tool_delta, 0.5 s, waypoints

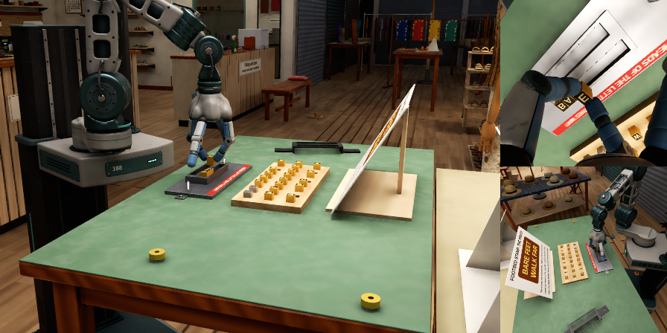R -99 328 1296, 0 100 0, 95 0 -33, 15, tips 0 -18 157, 116 0 144, 0 16 158, -116 0 144. Base. Camera 400, 0 27 96, 100 0 0

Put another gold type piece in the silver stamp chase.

R499501518500500497485t500502499i500500500m500496498r500500500 B500500500
